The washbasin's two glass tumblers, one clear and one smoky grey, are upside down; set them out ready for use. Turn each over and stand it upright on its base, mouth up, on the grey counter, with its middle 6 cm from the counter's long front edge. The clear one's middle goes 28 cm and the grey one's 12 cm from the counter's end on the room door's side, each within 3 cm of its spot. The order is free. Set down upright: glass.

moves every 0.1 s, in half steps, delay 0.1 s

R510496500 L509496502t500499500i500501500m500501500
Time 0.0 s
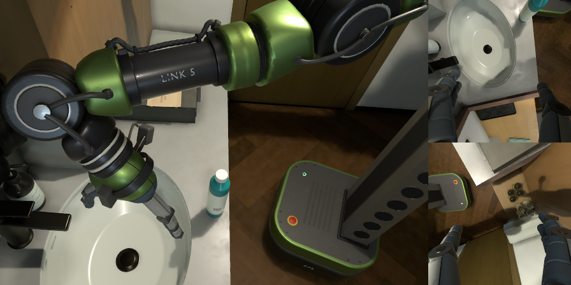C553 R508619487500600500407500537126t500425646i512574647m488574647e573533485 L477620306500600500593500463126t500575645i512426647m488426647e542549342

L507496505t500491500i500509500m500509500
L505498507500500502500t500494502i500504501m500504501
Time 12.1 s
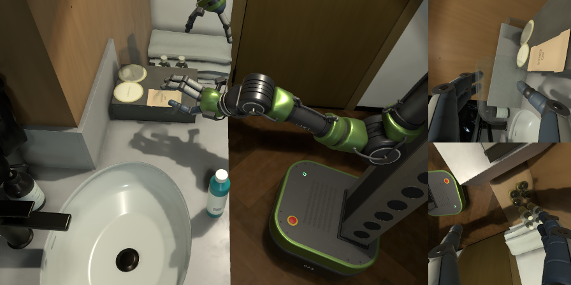C553 R509659487500600500407500537126t500425646i512574647m488574647e574574485 L486650402405510531511599503056t500537644i512465646m488463646e617650373

L604500459410476538500
L598504462407474535500
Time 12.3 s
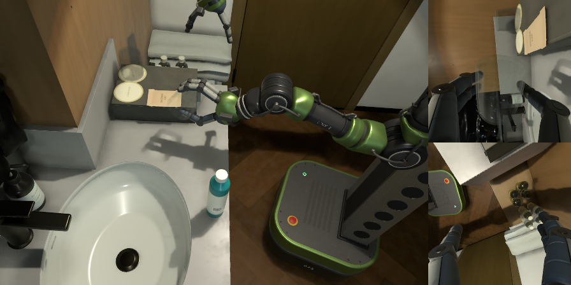C553 R509659487500600500407500537126t500425646i512574647m488574647e574575485 L495650397403505522499597476056t500537644i512465646m488463646e629650371

L586512469406472531500
L571526476406470529500
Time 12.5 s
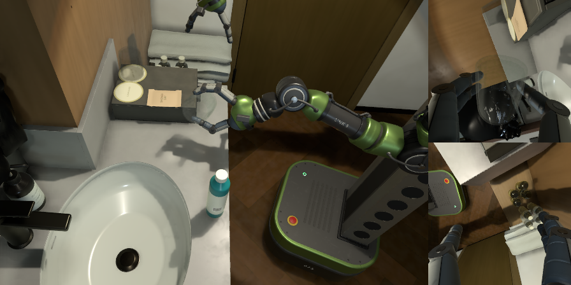C553 R509659487500600500407500537126t500425646i512574647m488574647e574575485 L504650393401500514493586449056t500537644i512465646m488463646e639649368

L550544486405466523500
L531560492404464521500
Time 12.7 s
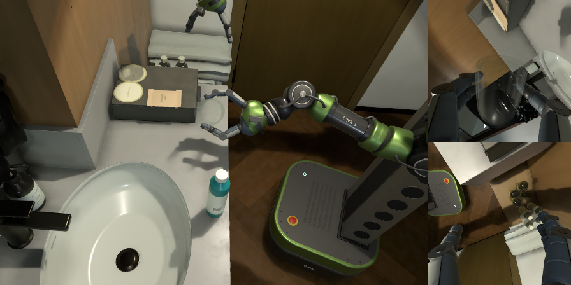C553 R509659487500600500407500537126t500425646i512574647m488574647e574575485 L510653391400495505493567426056t500537644i512465646m488463646e644648363

L516572499409464516500
L507580503417466512500
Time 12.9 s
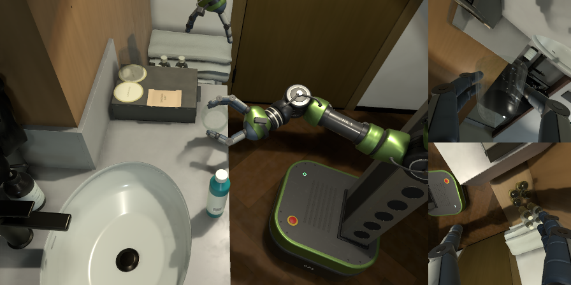C553 R509659487500600500407500537126t500425646i512574647m488574647e574575485 L512658390401490497499542409056t500537644i512465646m488463646e642648362

L505578505433472509500t500466489m500530492
L503574505450478506500
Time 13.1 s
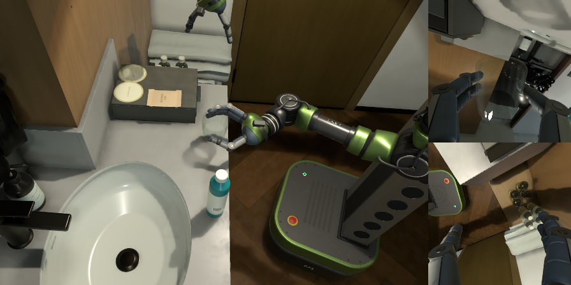C553 R509659487500600500407500537126t500425646i512574647m488574647e574575485 L512666390402485490507519402056t500537644i512465646m488463646e636649364

L503562504470486502500
L502548502484492501500
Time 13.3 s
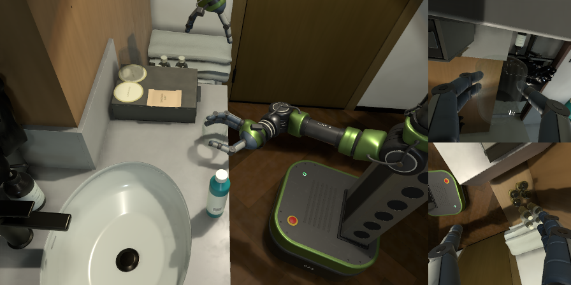C553 R509659487500600500407500537126t500425646i512574647m488574647e574575485 L512672390403481486513505401056t500537644i512465646m488463646e631650368

L502530500
L502516500
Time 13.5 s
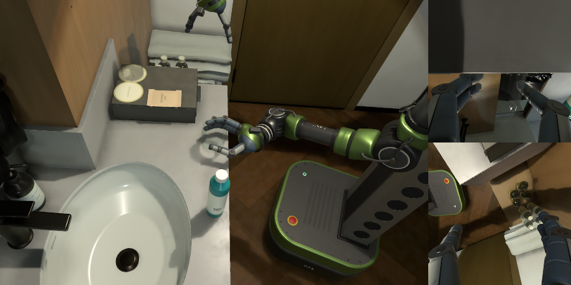C553 R509659487500600500407500537126t500425646i512574647m488574647e574574485 L513676390403480485516500401056t500537644i512465646m488463646e628650370

hold
hold
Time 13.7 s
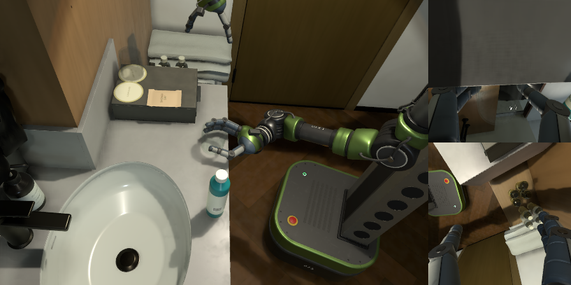C553 R509659487500600500407500537126t500425646i512574647m488574647e574574485 L512678390403480485516500401056t500537644i512465646m488463646e627650371

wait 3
L502500500
hold
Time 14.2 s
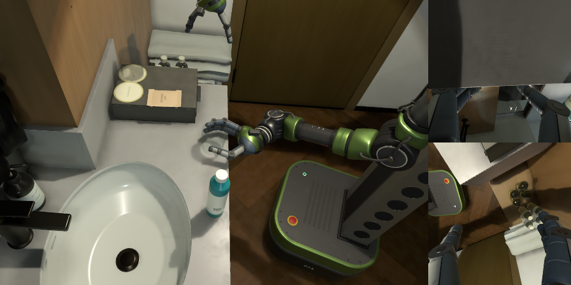C553 R509659487500600500407500537126t500425646i512574647m488574647e574575485 L512678390403480485516500401056t500537644i512465646m488463646e627650371

hold
L500498500
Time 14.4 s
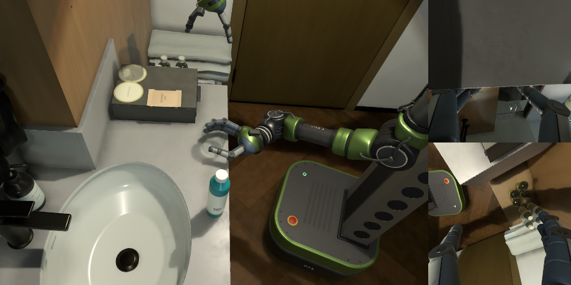C553 R509659487500600500407500537126t500425646i512574647m488574647e574575485 L512678390403480485516500401056t500537644i512465646m488463646e626650371

hold
hold
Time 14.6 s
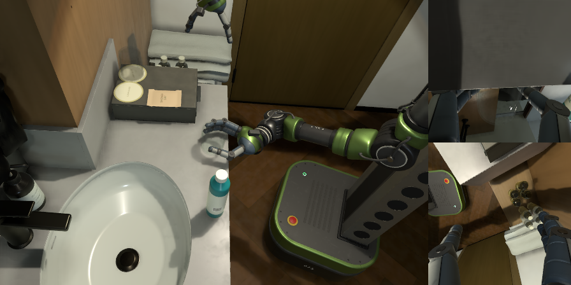C553 R509659487500600500407500537126t500425646i512574647m488574647e574575485 L512678390403480485516500401056t500537644i512465646m488463646e626650371

hold
L502500500
L502504500
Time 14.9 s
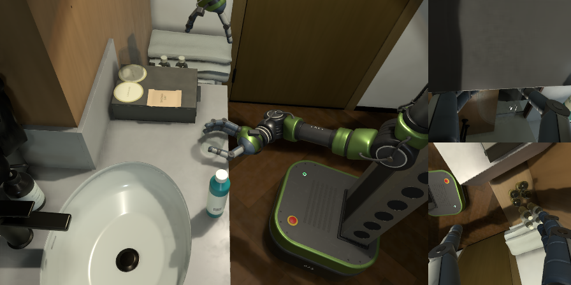C553 R509659487500600500407500537126t500425646i512574647m488574647e574575485 L512678390403480485516500401056t500537644i512465646m488463646e626650371

L502508500
L502510502
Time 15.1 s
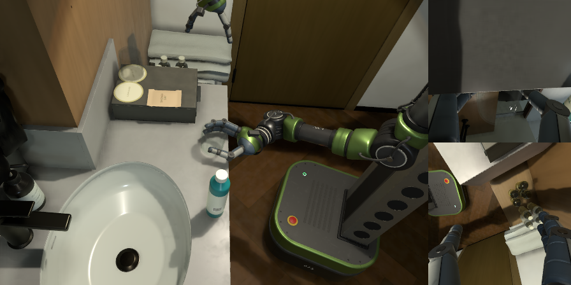C553 R509659487500600500407500537126t500425646i512574647m488574647e574575485 L512679390403480485516500401056t500537644i512465646m488463646e626650371

L502512502
L504514499
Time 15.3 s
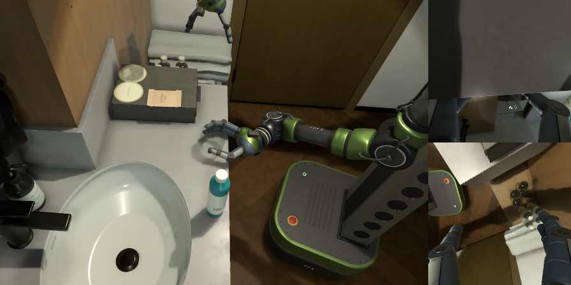C553 R509659487500600500407500537126t500425646i512574647m488574647e574575485 L512680390403480485516500401056t500537644i512465646m488463646e626650371

L502496500
hold
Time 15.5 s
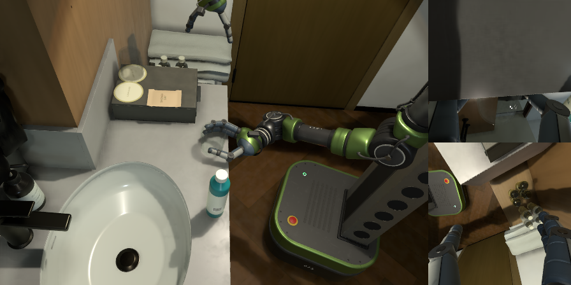C553 R509659487500600500407500537126t500425646i512574647m488574647e574575485 L512680390403479485516500401056t500537644i512465646m488463646e625650372

hold
L502498500
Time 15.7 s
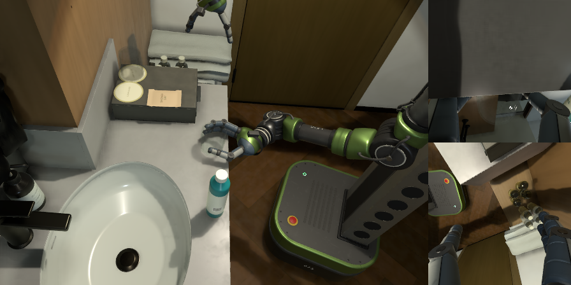C553 R509659487500600500407500537126t500425646i512574647m488574647e574575485 L512679390403480485516500401056t500537644i512465646m488463646e626650371

L504498499
hold
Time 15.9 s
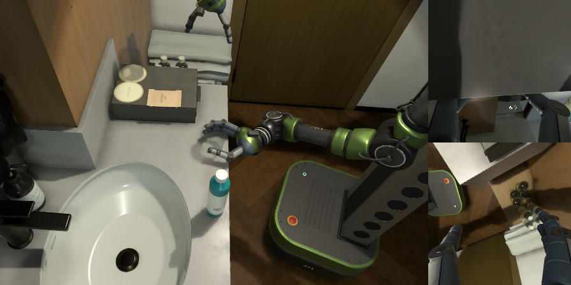C553 R509660487500600500407500537126t500425646i512574647m488574647e574575485 L512679390403480485516500401056t500537644i512465646m488463646e626650371

Lt500482497i500515497m500516497
Lt500499500i500501500m500500501
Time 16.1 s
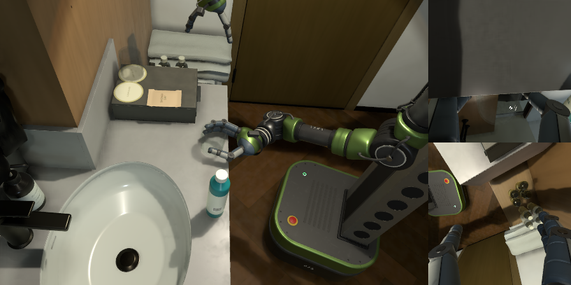C553 R509659487500600500407500537126t500425646i512574647m488574647e574575485 L512679390403480485516500401056t500537644i512465646m488463646e626650371

Lt500501500i500499500m500499500
Lt500502500i500497500m500497500
L508496500t500503500i500497500m500497500
L516494501t500507500i500491500m500493500
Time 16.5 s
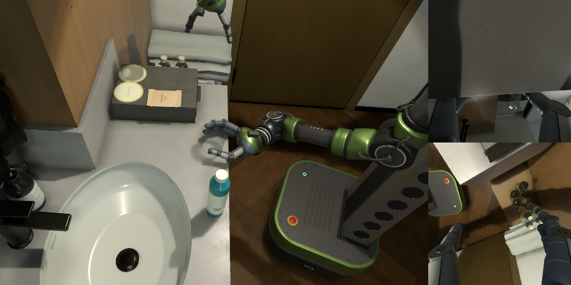C553 R509659487500600500407500537126t500425646i512574647m488574647e574575485 L512679390403480485516500401060t500539645i512463647m488461647e626650371

L527484505t500517500i500483500m500485500
L538466507t500522501i500477500m500478500
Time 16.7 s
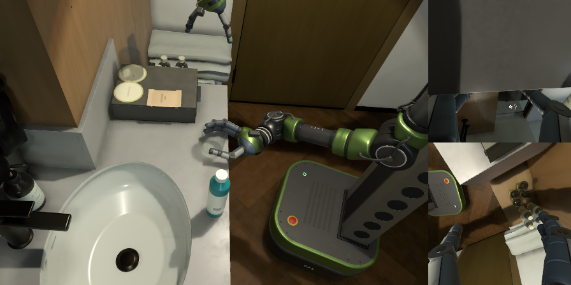C553 R509659487500600500407500537126t500425646i512574647m488574647e574575485 L513679390403480485516500401065t500542645i512460647m488458647e626650371

L544440507t500520501i500480500m500481500
L546412507504502497500t500512500
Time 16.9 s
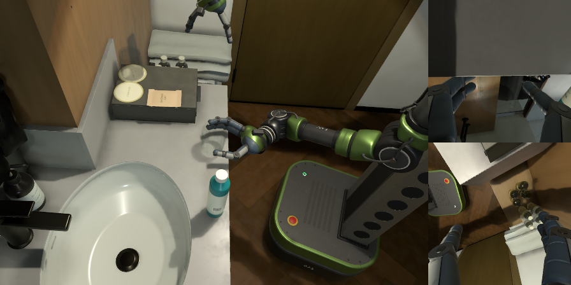C553 R509659487500600500407500537126t500425646i512574647m488574647e574575485 L516677391403480485516500401089t500554645i512448647m488447647e629650369

L540390504513504495500
L527374503527508495500
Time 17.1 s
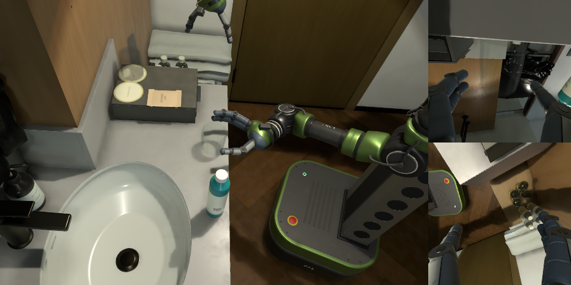C553 R509659487500600500407500537126t500425646i512574647m488574647e574575485 L520670391403481485516501401110t500564646i512437647m488437647e633649365

L515374503547510493500
L507378503566514493500
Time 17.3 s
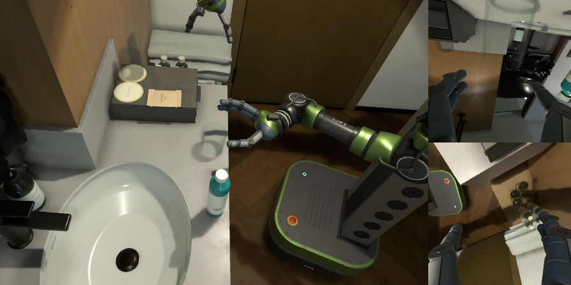C553 R509659487500600500407500537126t500425646i512574647m488574647e574575485 L523660392402485485514507401113t500566645i512436647m488436647e637649360

L499396506582516492500
L492418510595516493500
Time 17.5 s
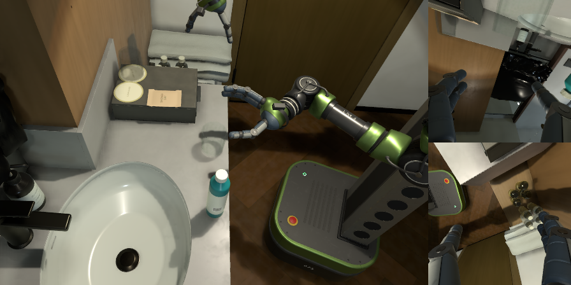C553 R509659487500600500407500537126t500425646i512574647m488574647e574575485 L523649392401490486511525404113t500566645i512436647m488436647e640648358

L480444520600514492500
L468468533602510490500
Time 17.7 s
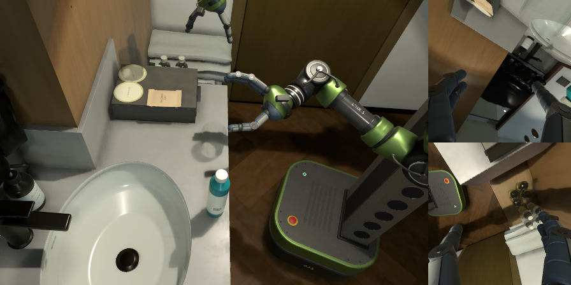C553 R509659487500600500407500537126t500425646i512574647m488574647e574575485 L522642392401496490507550414113t500566645i512436647m488436647e641647357

L452484546604508488500
L440494557603506486500
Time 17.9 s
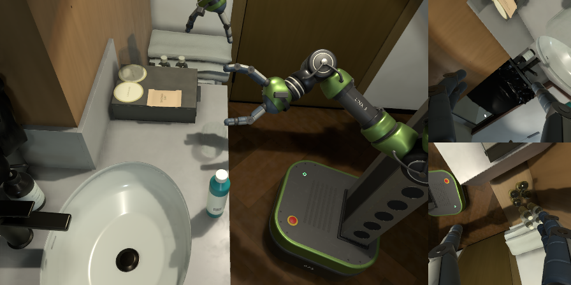C553 R509659487500600500407500537126t500425646i512574647m488574647e574575485 L520638395400502492506574433113t500566645i512436647m488436647e640648360

L431496565603502484500
L427496572600500482500
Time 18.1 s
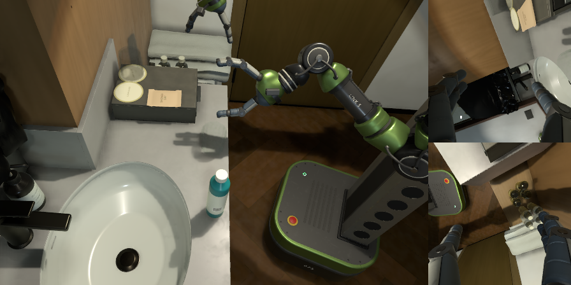C553 R509659487500600500407500537126t500425646i512574647m488574647e574575485 L516638398400506495508588453113t500566645i512436647m488436647e636649365

L423496574601498484500
L421498575601498486500
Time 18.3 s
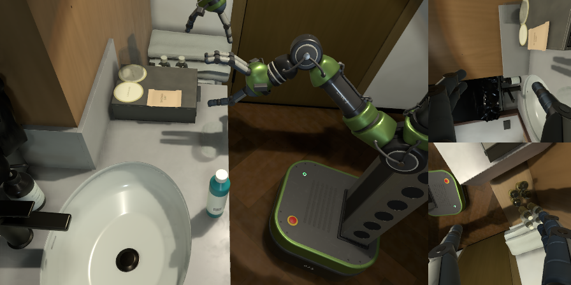C553 R509659487500600500407500537126t500425646i512574647m488574647e574575485 L508638406401513498513599490113t500566645i512436647m488436647e629650370

L421500575602496488500
L421504575600494490500
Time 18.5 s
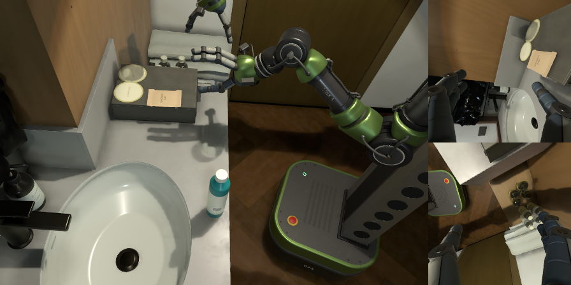C553 R509659487500600500407500537126t500425646i512574647m488574647e574575485 L501638413402517502517596520113t500566645i512436647m488436647e622650374

L421514575600492490500
L421528575600492490500
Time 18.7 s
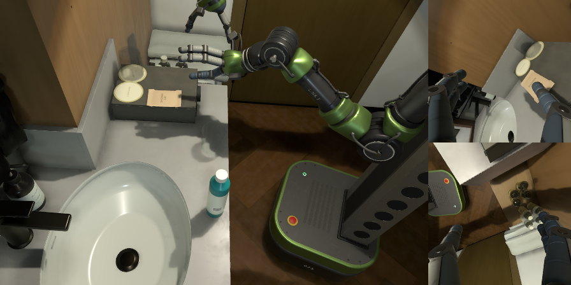C553 R509659487500600500407500537126t500425646i512574647m488574647e574575485 L493638419402519506520585549113t500566645i512436647m488436647e616650376

L423544574600492490500
L425560572596494489500
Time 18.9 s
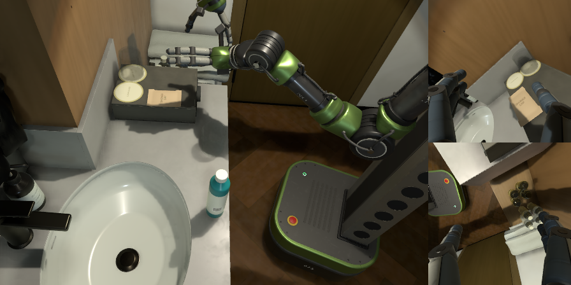C553 R509659487500600500407500537126t500425646i512574647m488574647e574574485 L486640426402520509520566573113t500566645i512436647m488436647e611649378

L432572567586494489500
L438576557573494489500
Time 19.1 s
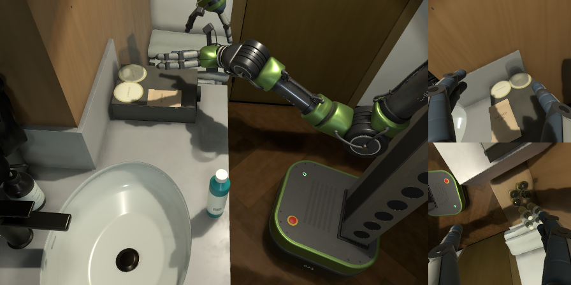C553 R509659487500600500407500537126t500425646i512574647m488574647e574574485 L479644433403520513520540589113t500566645i512436647m488436647e608648379

L452570546555494491500
L466560533535496493500
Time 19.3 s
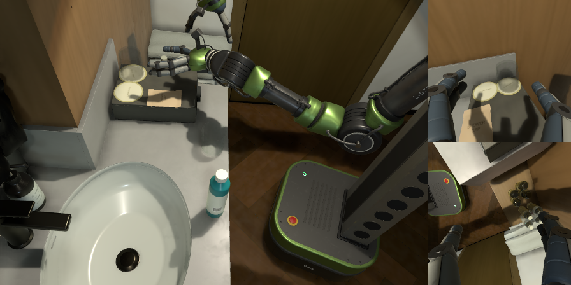C553 R509659487500600500407500537126t500425646i512574647m488574647e574574485 L473651438403520516519517597113t500566645i512436647m488436647e603647381

L480542522518498496500
L490524512
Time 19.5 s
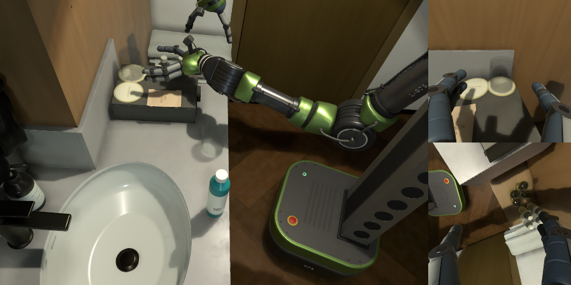C553 R508659487500600500407500537126t500425646i512574647m488574647e574574485 L469656442403520517518503598113t500566645i512436647m488436647e600646382

L497512507
hold
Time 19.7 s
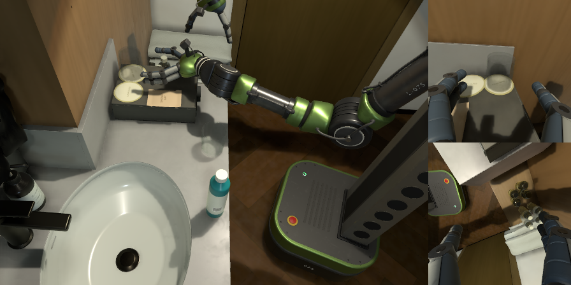C553 R508659487500600500407500537126t500425646i512574647m488574647e574574485 L467659443403520517517500599113t500566645i512436647m488436647e599646383

hold
hold
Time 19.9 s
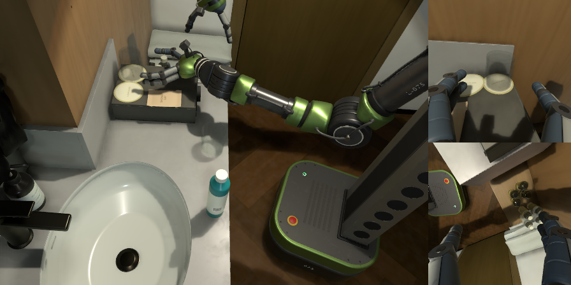C553 R509659487500600500407500537126t500425646i512574647m488574647e574574485 L467660443404520517517500598113t500566645i512436647m488436647e598646383

L495500503t500496500i500503500m500503500
L484500503502500502500t500495500i500504500m500504500
L465504507t500495500i500504500m500504500
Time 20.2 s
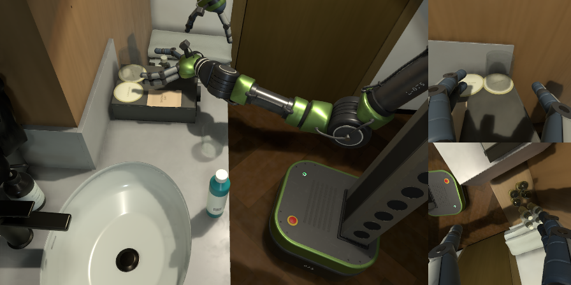C553 R509659487500600500407500537126t500425646i512574647m488574647e574574485 L467660444404520517517501598112t500565645i512436647m488436647e598646383

L451506510t500495500i500504500m500504500
L439508512t500495500i500504500m500504500
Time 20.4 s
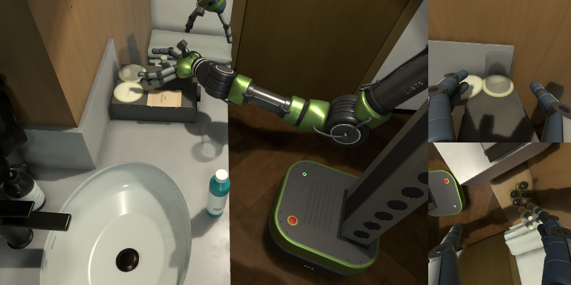C553 R509659487500600500407500537126t500425646i512574647m488574647e574574485 L464660444403519517517500598105t500561645i512439647m488439647e595645384

L439508512t500495500i500504500m500504500
L451508510t500495500i500504500m500504500
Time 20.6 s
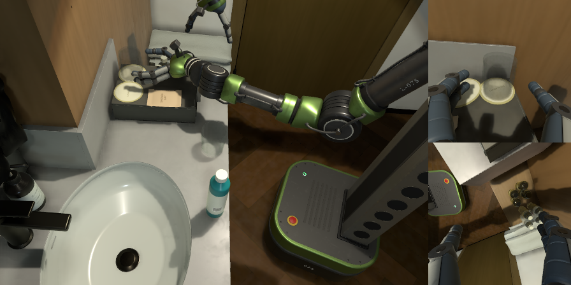C553 R509659487500600500407500537126t500425646i512574647m488574647e574574485 L459661445403519517517500598100t500559645i512441647m488441647e590642386

L467504507t500495500i500504500m500504500
L484502503t500495500i500504500m500504500
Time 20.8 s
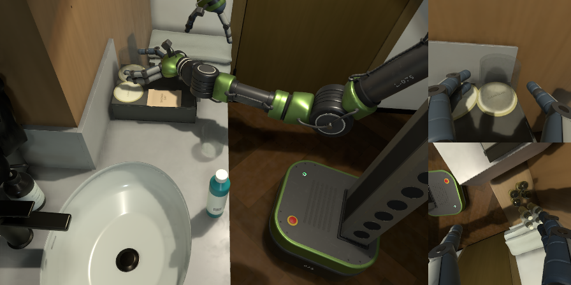C553 R508660487500600500407500537126t500425646i512574647m488574647e574574485 L453662446403519517517500598095t500556645i512443647m488443647e585640388

L494498501t500495500i500504500m500504500
Lt500495500i500504500m500504500
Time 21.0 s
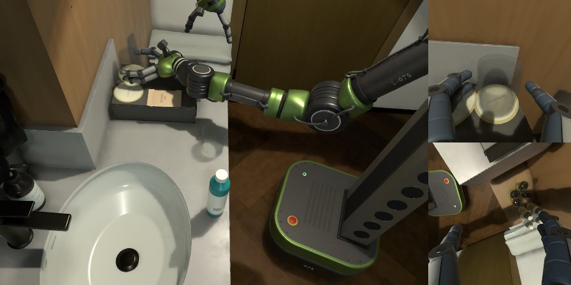C553 R508659487500600500407500537126t500425646i512574647m488574647e574574485 L451663446403519517517500598090t500553645i512446647m488445647e582639388

Lt500495500i500505500m500505500
Lt500495500i500505500m500505500
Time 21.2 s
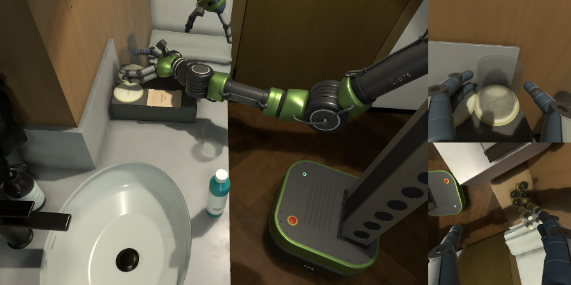C553 R508659487500600500407500537126t500425646i512574647m488574647e574574485 L451663446403519517517500598085t500550645i512448647m488448647e582638389

Lt500495500i500505500m500505500
Lt500495500i500505500m500505500
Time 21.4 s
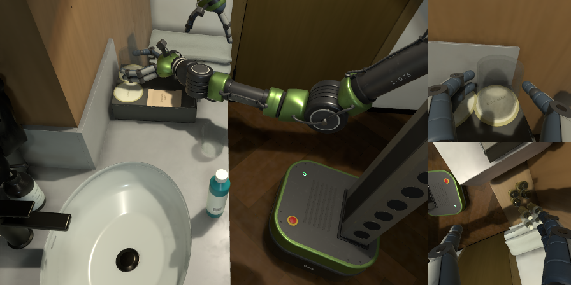C553 R508659487500600500407500537126t500425646i512574647m488574647e574574485 L451663446403519517517500598079t500547645i512451647m488450647e582638389

Lt500495500i500505500m500505500
Lt500495500i500505500m500505500
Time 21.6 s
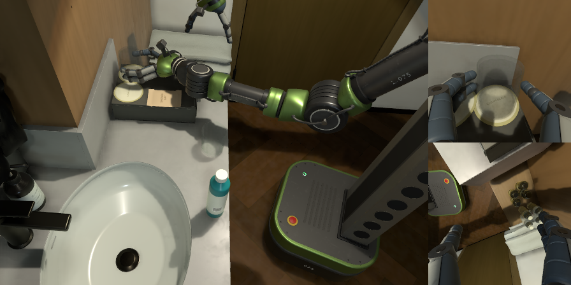C553 R508659487500600500407500537126t500425646i512574647m488574647e574574485 L451663447403519517517500598074t500544645i512453647m488453647e582638389

Lt500495500i500505500m500505500
Lt500495500i500505500m500505500
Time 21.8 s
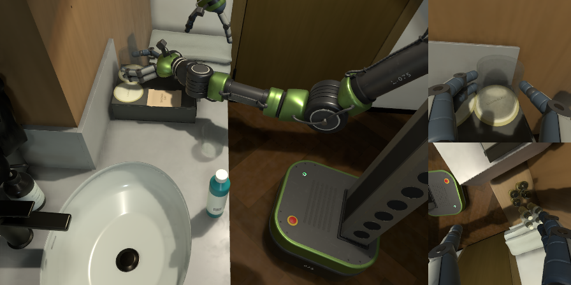C553 R508659487500600500407500537126t500425646i512574647m488574647e574574485 L451663447403519517517500598068t500541645i512456647m488456647e582638389

Lt500495500i500505500m500505500
Lt500501500i500505500m500500499
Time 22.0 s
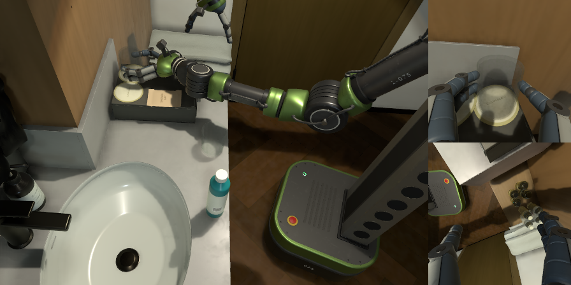C553 R508659487500600500407500537126t500425646i512574647m488574647e574574485 L451663447403519517517500598063t500539646i512459647m488458647e582638389

Lt500492499i500506500m500506500
Lt500478495i500516498m500517498
Lt500465488i500525494m500527495
L504496499t500464487i500528493m500528494
